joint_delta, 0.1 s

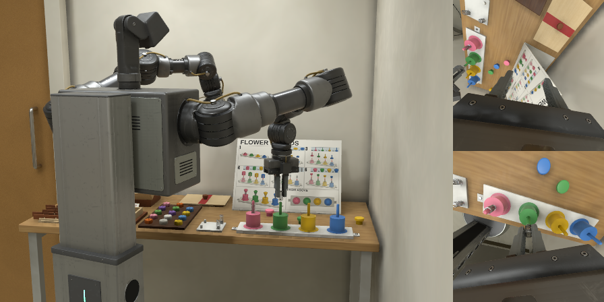R joints 109 41 -119 115 -69 6 -63, 477 -298 136, 0 0 -100, 70 -71 0, 14. L joints 114 -4 -114 52 -68 36 91, 657 4 302, 11 -22 -97, 88 47 -1, 63. Torso joints 733. Base. Camera -1122 -854 574, 89 42 -17, 43 -90 -1

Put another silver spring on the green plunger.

R490498499496505492498496 L500500500501500500500500 B500500500
